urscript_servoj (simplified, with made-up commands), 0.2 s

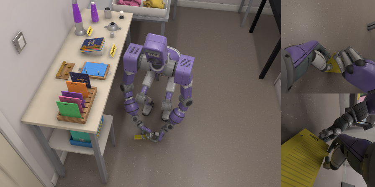R joints 46 14 -51 56 -55 19 -6, 388 11 91, 65 21 -73, -31 95 -1, 8, tips 18 27 107, 19 56 107, 6 43 68, -10 41 61. L joints 42 14 -47 45 145 -11 -27, 332 32 61, 3 -90 -43, -62 -36 70, 19, tips 15 -30 124, 23 -64 126, 6 -64 125, -10 -40 66. Torso joints 15. Base. Camera 1440 267 2012, -61 -19 -77, -31 95 2
right: servoj([0.8049, 0.2493, -0.8977, 0.9762, -0.9579, 0.3233, -0.1037])
right: rq_move(233)
right: set_thumb([0.018, 0.027, 0.107])
right: set_index([0.019, 0.056, 0.107])
right: set_middle([0.006, 0.043, 0.068])
right: set_ring([-0.010, 0.041, 0.061])
left: servoj([0.7305, 0.2483, -0.8184, 0.7879, 2.5334, -0.1979, -0.4759])
left: rq_move(205)
left: set_thumb([0.015, -0.030, 0.124])
left: set_index([0.023, -0.064, 0.126])
left: set_middle([0.006, -0.064, 0.125])
left: set_ring([-0.010, -0.040, 0.066])
set_torso([0.015])
set_base([0.000, 0.000, 0.0000])

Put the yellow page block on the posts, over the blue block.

right: servoj([0.8055, 0.2503, -0.8999, 0.9774, -0.9585, 0.3214, -0.1011])
right: rq_move(242)
right: set_thumb([0.018, 0.028, 0.105])
right: set_index([0.019, 0.053, 0.106])
left: servoj([0.7416, 0.1943, -0.7781, 0.7158, 2.5192, -0.2210, -0.5165])
left: rq_move(204)
